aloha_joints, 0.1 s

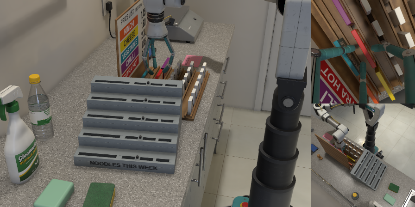R joints 92 28 -91 117 90 -95 -34, 488 -30 91, 1 -10 -100, -55 83 -9, 40, tips 0 -26 200, 23 13 200, -23 13 200. Torso joints 404. Base. Camera 55 1283 728, 28 -82 -49, -95 -32 0
[1.600, 0.485, -1.594, 2.044, 1.564, -1.652, -0.597, 0.23, 0.000, -0.026, 0.200, 0.023, 0.013, 0.200, -0.023, 0.013, 0.200, 0.404, 0.000, 0.000, 0.000]

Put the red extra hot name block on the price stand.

[1.594, 0.485, -1.599, 2.045, 1.554, -1.648, -0.597, 0.23, 0.000, -0.027, 0.200, 0.023, 0.014, 0.199, -0.023, 0.014, 0.199, 0.404, 0.000, 0.000, 0.000]
